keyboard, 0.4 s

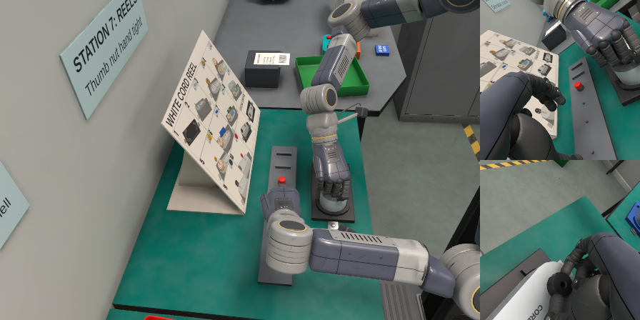R 193 737 647, 0 100 0, 21 0 -98, 13, tips 17 26 106, 17 66 108, 7 44 69, -10 40 61, -21 39 55. L 63 672 522, 0 94 34, -1 34 -94, 65, tips 15 -7 125, 24 -87 126, 7 -86 125, -10 -40 66, -21 -39 60. Base. Camera 794, -4 69 73, 100 6 0

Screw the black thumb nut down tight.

R> f1 w1 e36 x13 middle 0 0 -3 ring 0 0 -3 little -1 1 -2
